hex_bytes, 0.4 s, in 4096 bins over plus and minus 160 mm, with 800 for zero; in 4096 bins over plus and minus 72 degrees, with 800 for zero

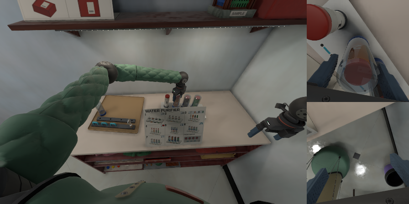R 534 503 234, 0 100 0, 99 0 -12, 110. L 202 665 654, 0 100 0, 81 0 58, 69. Base. Head 7 47. Camera 819, 0 74 68, 100 1 0

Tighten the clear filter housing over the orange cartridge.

80080080080080080000080D80D8088007FD4B85FD800800800800800
